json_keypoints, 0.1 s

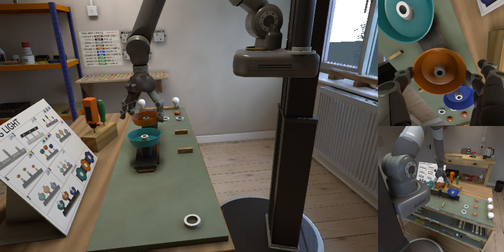R 518 164 155, 0 0 -100, 97 -23 0, 113, tips 0 -73 176, 30 94 176, 0 63 178, -30 95 177. Base. Camera 123 1091 476, 21 -91 -35, -98 -21 -3
{"arm": {"points": [518.5, 164.5, 275.4, 453.7, 179.7, 155.5, 582.9, 149.1, 155.3], "thumb": [0.0, -72.9, 175.9], "index": [30.3, 94.2, 176.0], "middle": [0.0, 63.2, 178.1], "ring": [-30.3, 94.9, 176.6]}, "base": [0.0, 0.0, 0.000]}

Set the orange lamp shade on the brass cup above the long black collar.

{"arm": {"points": [518.7, 164.6, 273.3, 453.2, 180.0, 153.4, 583.5, 149.1, 153.1], "thumb": [0.0, -73.6, 175.9], "index": [30.3, 94.3, 175.9], "middle": [0.0, 64.2, 178.1], "ring": [-30.3, 94.9, 176.7]}}
